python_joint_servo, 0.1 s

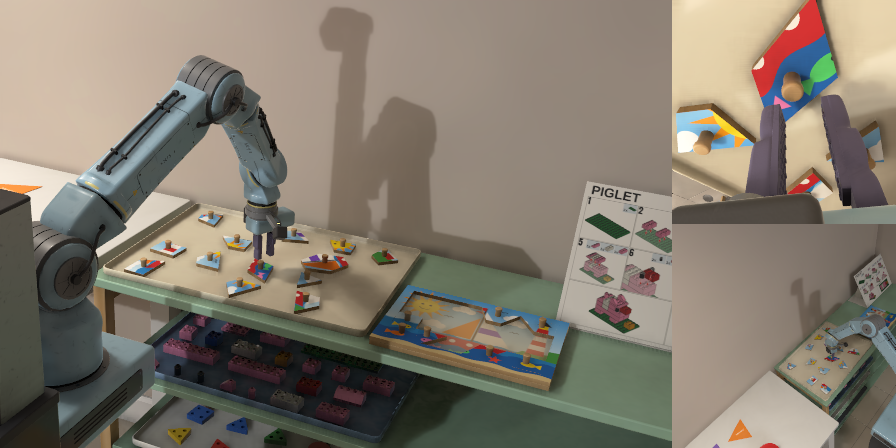R joints 16 53 13 88 -29 48 -72, 637 -79 54, 0 1 -100, 90 -45 0, 22. Torso joints 498. Base. Camera -911 -811 859, 86 31 -39, 37 -93 7
arm.servo_j([0.282, 0.925, 0.235, 1.528, -0.498, 0.841, -1.257])
arm.gripper.move(0.022)
torso.move(0.498)
base.move(0.000, 0.000, 0.000)

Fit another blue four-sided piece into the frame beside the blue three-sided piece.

arm.servo_j([0.272, 0.949, 0.230, 1.525, -0.496, 0.815, -1.239])
